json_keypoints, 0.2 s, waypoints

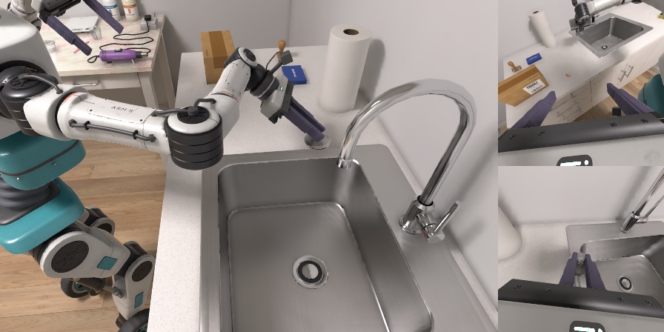R 524 -567 984, 36 -68 -64, -88 -47 0, 19. L 338 30 1132, 26 -70 -66, -94 -33 -3, 128. Camera -90 -859 1512, 54 46 -70, 64 -77 -1
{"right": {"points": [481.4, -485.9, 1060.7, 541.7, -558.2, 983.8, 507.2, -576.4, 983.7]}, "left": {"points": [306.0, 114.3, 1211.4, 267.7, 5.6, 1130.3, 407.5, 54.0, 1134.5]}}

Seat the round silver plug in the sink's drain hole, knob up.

{"right": {"points": [439.8, -511.8, 1050.7, 481.3, -594.6, 973.7, 462.5, -601.6, 973.7]}, "left": {"points": [305.9, 114.2, 1211.4, 267.8, 5.5, 1130.2, 407.6, 54.0, 1134.6]}}
